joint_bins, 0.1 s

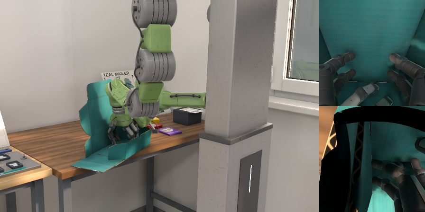R joints -12 -38 46 76 18 -44 -89, 502 -91 840, 69 22 -69, -31 95 -1, 6, tips 19 -16 145, 18 6 143, -18 6 143, -18 -16 144. L joints -24 -6 31 71 44 -104 -103, 454 -25 823, 8 -24 -97, 94 33 -1, 63, tips 19 40 147, 18 -39 147, -18 -40 147, -18 39 147. Torso joints 788. Base. Camera -719 1043 1324, 66 -72 -21, -74 -67 2

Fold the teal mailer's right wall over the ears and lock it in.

128 129 126 127 128 132 126 0 128 128 128 128 128 128 128 128 128 128 128 128 128 128 128 128 128 128 128 121 128 129 128 128 128 128 128 128 128 128 128 128 128 128 128 128
